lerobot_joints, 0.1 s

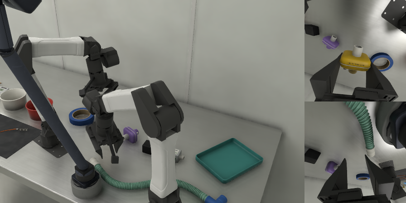R joints 82 4 114 43 99 11, 125 18 924, 20 31 -93, -93 37 -7, 53. L joints 22 -14 113 76 85 40, 227 185 1001, 6 -12 -99, -30 95 -13, 68. Camera -454 -655 1672, 66 54 -52, 64 -77 1
{"right_j1.pos": 81.5, "right_j2.pos": 3.8, "right_j3.pos": 113.8, "right_j4.pos": 42.6, "right_j5.pos": 98.7, "right_j6.pos": 11.2, "right_grip.pos": 71, "left_j1.pos": 22.3, "left_j2.pos": -14.3, "left_j3.pos": 112.6, "left_j4.pos": 75.7, "left_j5.pos": 85.1, "left_j6.pos": 40.2, "left_grip.pos": 91}

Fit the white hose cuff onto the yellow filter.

{"right_j1.pos": 85.9, "right_j2.pos": 5.8, "right_j3.pos": 113.4, "right_j4.pos": 39.3, "right_j5.pos": 98.7, "right_j6.pos": 11.2, "right_grip.pos": 71, "left_j1.pos": 22.2, "left_j2.pos": -13.9, "left_j3.pos": 112.0, "left_j4.pos": 75.9, "left_j5.pos": 85.2, "left_j6.pos": 39.2, "left_grip.pos": 78}
